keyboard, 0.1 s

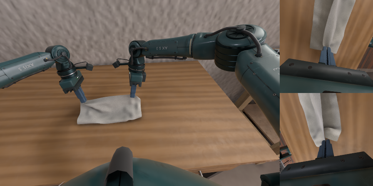R -34 410 404, -14 96 -23, -11 21 97, 2. L -259 413 375, 19 96 -19, 11 -22 -97, 2. Base. Head -7 45. Camera 1295, 0 70 71, 100 0 0

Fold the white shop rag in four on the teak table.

R> a1 f9 w8 k1 z3 L> f9 w7 k1 z2
